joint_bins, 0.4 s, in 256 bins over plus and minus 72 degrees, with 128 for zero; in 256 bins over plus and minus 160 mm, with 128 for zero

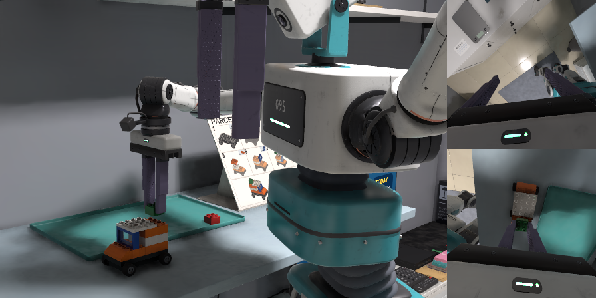R joints 66 72 -60 132 89 -100 29, 330 -291 129, 0 0 -100, 48 -88 0, 30. L joints -6 133 24 82 132 -107 10, 372 426 428, 0 0 -100, 0 -100 0, 128. Torso joints 389. Base. Camera 537 1010 507, -26 -95 -18, -96 27 2

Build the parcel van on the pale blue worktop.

127 129 127 128 127 129 127 41 128 128 128 128 128 128 128 255 128 128 128 128
